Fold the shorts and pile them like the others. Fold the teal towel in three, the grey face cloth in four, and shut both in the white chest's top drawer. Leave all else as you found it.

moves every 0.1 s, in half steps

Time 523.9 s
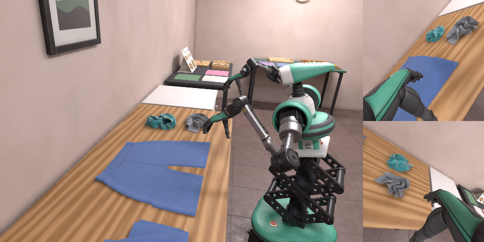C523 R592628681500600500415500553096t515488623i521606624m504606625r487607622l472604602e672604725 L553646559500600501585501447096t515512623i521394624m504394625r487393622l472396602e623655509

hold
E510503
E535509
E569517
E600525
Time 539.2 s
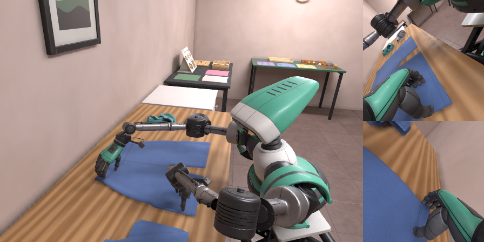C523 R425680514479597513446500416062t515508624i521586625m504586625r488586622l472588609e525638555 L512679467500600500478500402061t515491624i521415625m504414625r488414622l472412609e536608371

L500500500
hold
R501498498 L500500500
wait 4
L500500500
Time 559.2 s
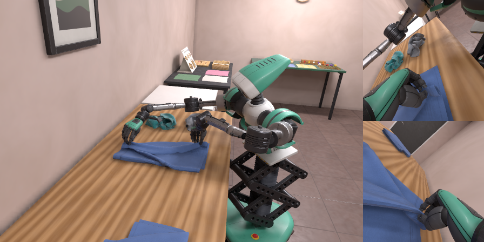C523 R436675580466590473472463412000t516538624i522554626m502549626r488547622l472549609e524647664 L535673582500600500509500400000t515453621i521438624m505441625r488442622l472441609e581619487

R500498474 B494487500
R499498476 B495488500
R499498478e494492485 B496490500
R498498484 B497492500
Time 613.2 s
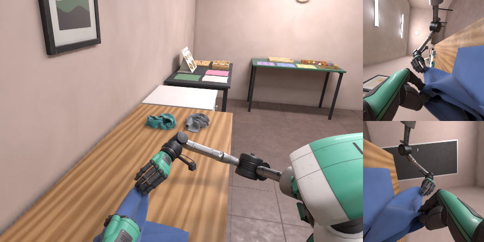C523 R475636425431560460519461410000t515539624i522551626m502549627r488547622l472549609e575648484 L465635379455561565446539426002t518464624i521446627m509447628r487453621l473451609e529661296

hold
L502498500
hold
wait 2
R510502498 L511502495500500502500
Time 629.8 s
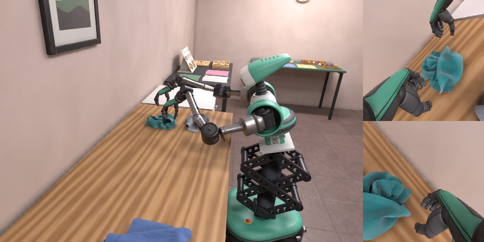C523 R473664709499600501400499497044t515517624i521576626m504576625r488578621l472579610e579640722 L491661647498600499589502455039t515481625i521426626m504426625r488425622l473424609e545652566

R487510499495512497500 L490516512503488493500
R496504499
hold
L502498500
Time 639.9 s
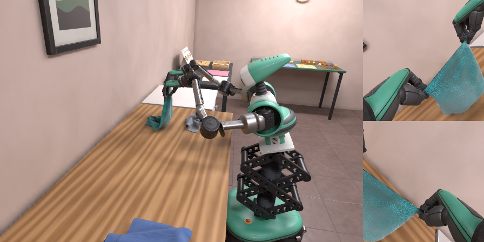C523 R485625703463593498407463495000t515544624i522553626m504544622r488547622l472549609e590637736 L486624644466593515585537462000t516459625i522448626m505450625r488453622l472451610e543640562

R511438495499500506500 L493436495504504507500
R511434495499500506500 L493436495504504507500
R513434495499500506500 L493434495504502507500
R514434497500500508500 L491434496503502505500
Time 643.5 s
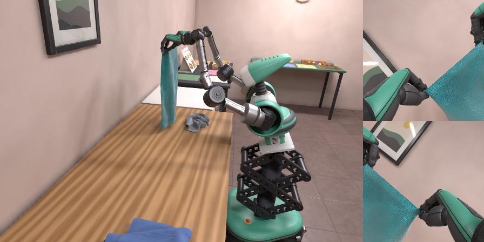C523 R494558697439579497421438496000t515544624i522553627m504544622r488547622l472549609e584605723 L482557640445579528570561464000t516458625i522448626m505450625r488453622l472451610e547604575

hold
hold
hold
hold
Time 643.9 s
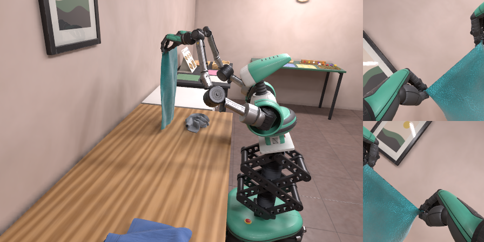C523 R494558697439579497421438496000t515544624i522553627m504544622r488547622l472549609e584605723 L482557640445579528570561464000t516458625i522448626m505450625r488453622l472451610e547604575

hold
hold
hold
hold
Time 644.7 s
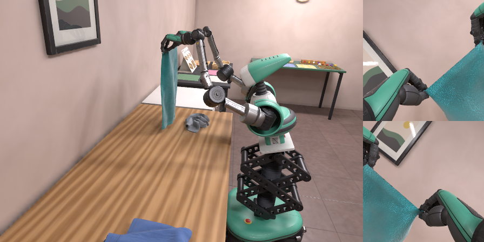C523 R494558697439579497421438496000t515544624i522553627m504544622r488547622l472549609e584605723 L482557640445579528570561464000t516458625i522448626m505450625r488453622l472451610e547604575

hold
hold
hold
hold
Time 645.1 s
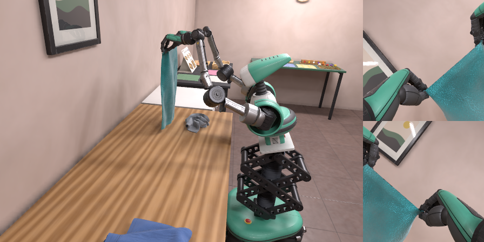C523 R494558697439579497421438496000t515544624i522553627m504544622r488547622l472549609e584605723 L482557640445579528570561464000t516458625i522448626m505450625r488453622l472451610e547604575

hold
hold
hold
hold
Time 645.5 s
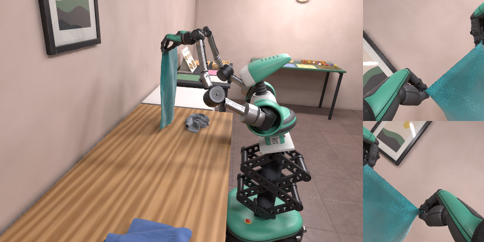C523 R494558697439579497421438496000t515544624i522553627m504544622r488547622l472549609e584605723 L482557640445579528570561464000t516458625i522448626m505450625r488453622l472451610e547604575

hold
hold
hold
hold
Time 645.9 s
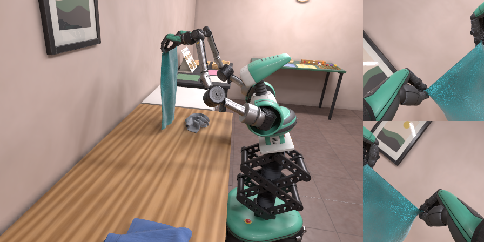C523 R494558697439579497421438496000t515544624i522553627m504544622r488547622l472549609e584605723 L482557640445579528570561464000t516458625i522448626m505450625r488453622l472451610e547604575

hold
hold
hold
hold
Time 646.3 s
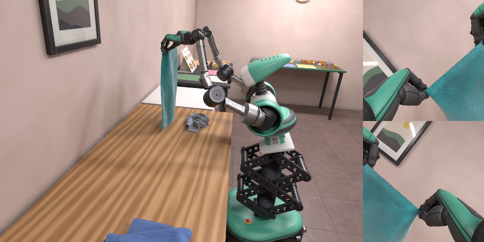C523 R494558697439579497421438496000t515544624i522553627m504544622r488547622l472549609e584605723 L482557640445579528570561464000t516458625i522448626m505450625r488453622l472451610e547604575

hold
hold
hold
hold
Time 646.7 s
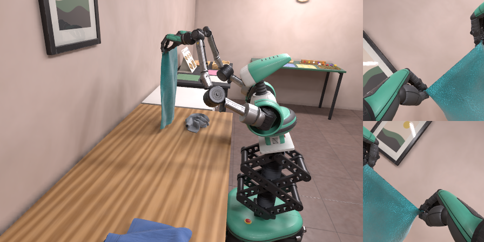C523 R494558697439579497421438496000t515544624i522553627m504544622r488547622l472549609e584605723 L482557640445579528570561464000t516458625i522448626m505450625r488453622l472451610e547604575

hold
hold
hold
hold
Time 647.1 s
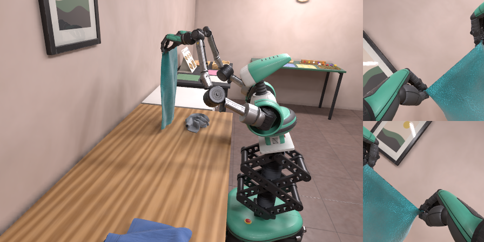C523 R494558697439579497421438496000t515544624i522553627m504544622r488547622l472549609e584605723 L482557640445579528570561464000t516458625i522448626m505450625r488453622l472451610e547604575

R500492500500500502500 L498490498502500502500
R496484501499500506500 L496482499503500505500
R494476499500500508500 L494476499504500507500
R494474501500500508500 L492476500504500507500
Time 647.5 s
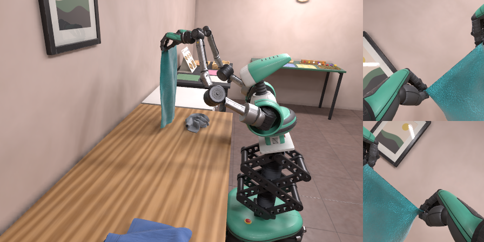C523 R493555697436577497423436496000t515544624i522553627m504544622r488547622l472549609e584604722 L481554640443577529568564465000t516458625i522448626m505450625r488453622l472451610e548603575

R494474501500500508500 L492476500504500507500
R494474501498500509500 L492476500504500507500
R494476501498500509500 L494476501504500507500
R496478501500500508500 L494478501506500507500
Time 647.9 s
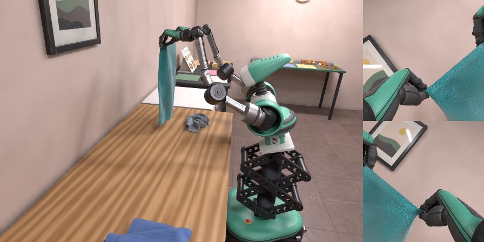C523 R492551697433574496426433497000t515545624i523553627m504544622r488547622l472549609e584603720 L479550640440574531566567466000t516458625i522448626m505450625r488453622l472451610e549601577

R498488500
hold
R500498500
hold
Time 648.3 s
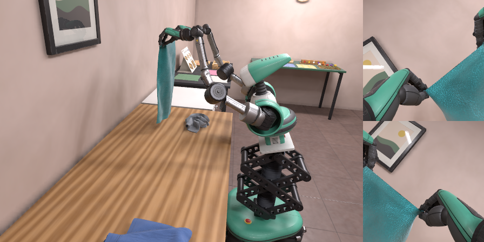C523 R491549698431572497428431497000t515545624i523553627m504544622r488547622l472549609e584602720 L479548640438572532564569468000t516458625i522447626m505450625r488453622l472451610e549601577

hold
hold
hold
L502496498
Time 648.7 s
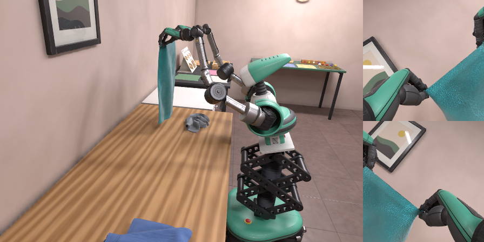C523 R491549697431572497428430497000t515545624i523553627m504544622r488547622l472549609e584602720 L479548640438572532564569468000t516458625i522447626m505450625r488453622l472451610e549601577

hold
R502498500
hold
hold
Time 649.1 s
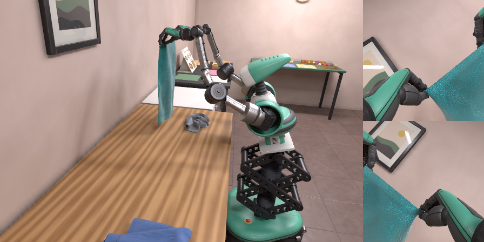C523 R491549697431572497428430497000t515545624i523553627m504544622r488547622l472549609e584602720 L479547640438572532564569468000t516458625i522447626m505450625r488453622l472451610e549600577

hold
B500501500
B500506500
B499514500
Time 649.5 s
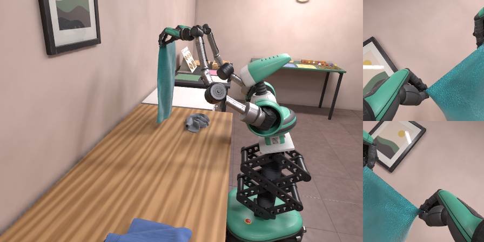C523 R491549697431572497428430497000t515545624i523553627m504544622r488547622l472549609e584602719 L479547640438572532564569467000t516458625i522447626m505450625r488453622l472451610e549600576

B498524500
B497534500
B497543501
B496551501
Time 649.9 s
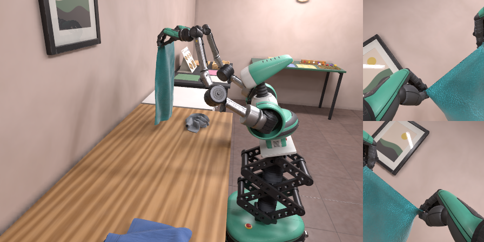C523 R489549685431572496428430497000t515545624i523553627m504544622r488547622l472549609e582602706 L477547628438572532564569467000t516458625i522447626m505450625r488453622l472451610e547600564

B495557501
B495562500
B495565500
B495568500
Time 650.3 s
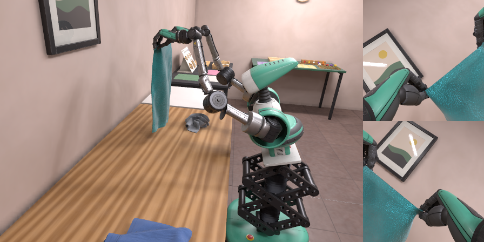C523 R486549660431572496428430496000t515545624i523553627m504544622r488547622l472549609e578602682 L474547603438572532564569468000t516458625i522447626m505450625r488453622l472451610e544600539

B495569501
B495568501
B495565501
B495562500
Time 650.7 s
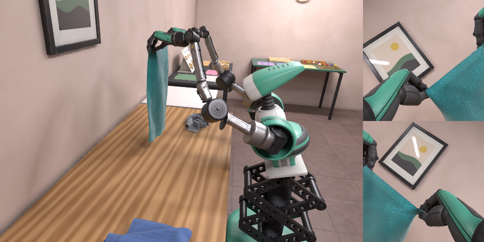C523 R482549632431572497428431496000t515545624i523553627m504544622r488547622l472549609e574602655 L469547575438572532564569468000t516458625i522447626m505450625r488453622l472451610e540600512

B495557500
B496550501
B497542501
B498533501
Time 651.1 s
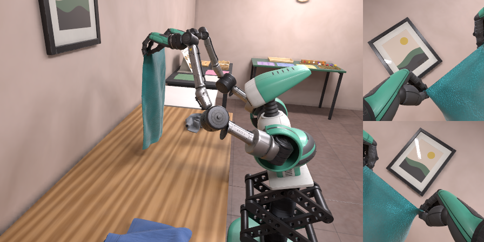C523 R479548612431572497428431496000t515545624i523553627m504544622r488547622l472549609e571602634 L467547555438572532564570468000t516458625i522447626m505450625r488453622l472451610e537600491

B498524500
B499514500
hold
hold
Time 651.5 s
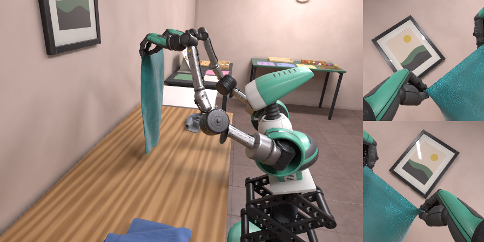C523 R478548604431572497428431496000t515545624i523553627m504544622r488547622l472549609e570602627 L466547546438572532564570468000t516458625i522447626m505450625r488453622l472451610e536600484

hold
hold
hold
hold
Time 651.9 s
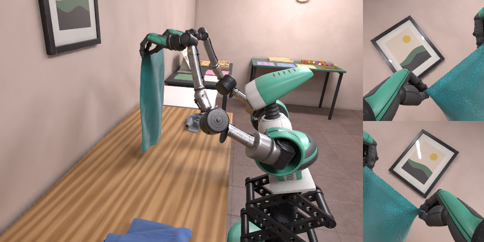C523 R478549605431572496428431496000t515545624i523553627m504544622r488547622l472549609e570602627 L466547548438572532564569468000t516458625i522447626m505450625r488453622l472451610e536600484

hold
hold
hold
hold
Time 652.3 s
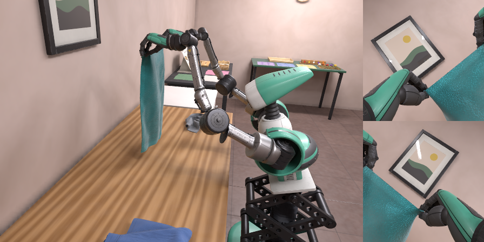C523 R478549605431572496428431496000t515545624i523553627m504544622r488547622l472549609e570602627 L466547548438572532564569468000t516458625i522447626m505450625r488453622l472451610e536600484

hold
hold
hold
hold
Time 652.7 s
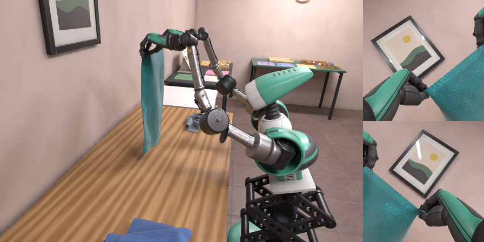C523 R478549605431572496428431496000t515545624i523553627m504544622r488547622l472549609e570602627 L466547547438572532564569468000t516458625i522447626m505450625r488453622l472451610e536600484

hold
R488500492499500504500 L488500492501502504500
R474500485499498506500 L474500485503502505500
R465500481500498508500 L463502481504502507500
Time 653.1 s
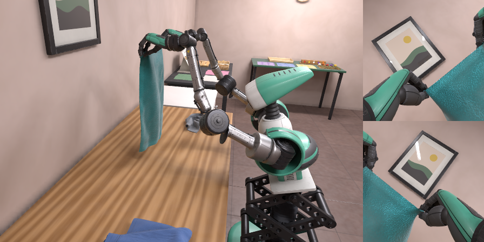C523 R476549603429570496430429496000t515545624i523553627m504544622r488547622l472549609e569602626 L464547546437571533563571468000t516458625i522447626m505450625r488453622l472451610e536601484

R463500481500498508500 L463500481504502507500
R466500485500498510500 L466500483504504509500
R466498487498496511500 L466500485506504509500
R465498491498496511500 L463502488506504509500t504461478
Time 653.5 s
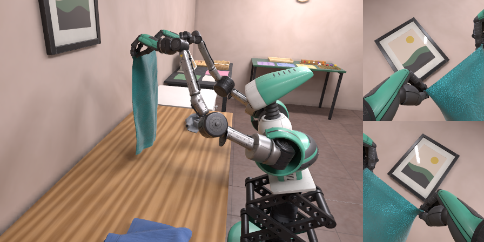C523 R468549600425566494434425495000t515545624i523553627m504544622r488547622l472549609e567603623 L456547543434566536558575469000t516458625i522447626m505450625r488453622l472451610e535603482

R463500492498498509500 L461500490504502507500
R462500494500498510500 L462500494504502509500
R463500498500498510500 L462500496504504509500
R462502504499498513500 L461504500506504511500
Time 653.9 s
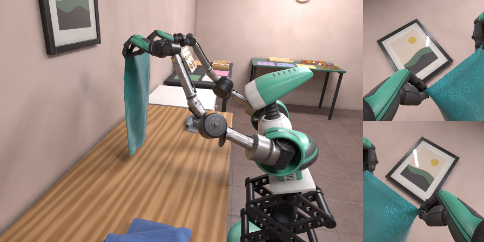C523 R460549599421561493439421494000t515545624i523553627m504544622r488547622l472549609e565603619 L448548542431561540553579470000t516458625i522447626m505450625r488453622l472451610e534604483

R460502506497498515500 L460504506507502513500
R455506510498498517500 L455508510507500515500
R452508513498500519500 L451510511508500517500
R452514513498500519500 L451514509510500516500
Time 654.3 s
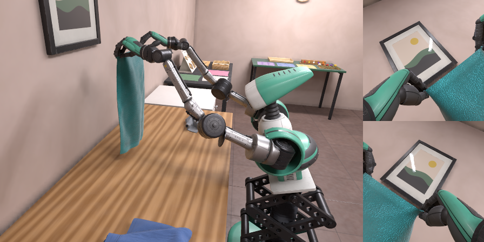C523 R452549600416554491447416494000t515545624i523553627m504544622r488547622l472549609e563605616 L440548543427554543546584473000t516458625i522447626m505450625r488453622l472451610e534606486

R457518511498500519500 L457518509510500516500
R469522509497500515500 L469522507509500512500
R482526504498500511500 L484526503506500509500
R498534500500500502500 L498534500500500502500
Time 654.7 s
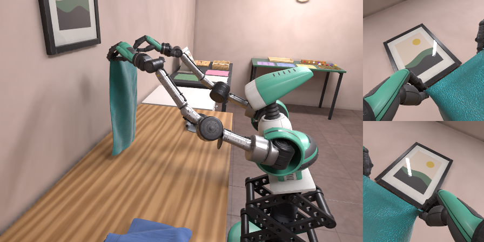C523 R444554602410543491457410496000t515545624i523553627m504544622r488547622l472549609e561610615 L431553545422543546538590478000t516458625i522447626m505450625r488453622l472451610e532611488

R508542498501500494500 L507542496497500495500
R516540499501500487500 L516540497494500489500
R522532495501500485500e508514527 L522532495493500487500
R535522492502500483500 L535522492491500486500
